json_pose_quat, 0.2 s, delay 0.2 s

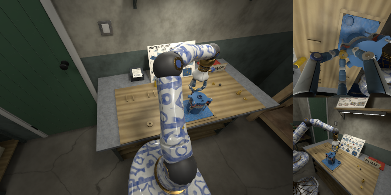R 447 -307 168, 1 -1 -100, -94 34 -1, 22, tips 0 -18 146, 20 10 147, -15 9 146. Base. Camera 14 131 705, 62 -17 -77, -26 -97 0
{"arm": {"position": [0.447, -0.307, 0.168], "rotation": [0.001, -0.575, 0.818, -0.007], "gripper": 0.022, "thumb": [0.000, -0.018, 0.146], "index": [0.020, 0.010, 0.147], "middle": [-0.015, 0.009, 0.146]}, "base": [0.000, 0.000, 0.000]}

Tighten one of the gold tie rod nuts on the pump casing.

{"arm": {"position": [0.445, -0.307, 0.168], "rotation": [0.002, -0.771, 0.637, -0.007], "gripper": 0.028, "thumb": [0.000, -0.021, 0.146], "index": [0.021, 0.012, 0.147], "middle": [-0.018, 0.011, 0.146]}}
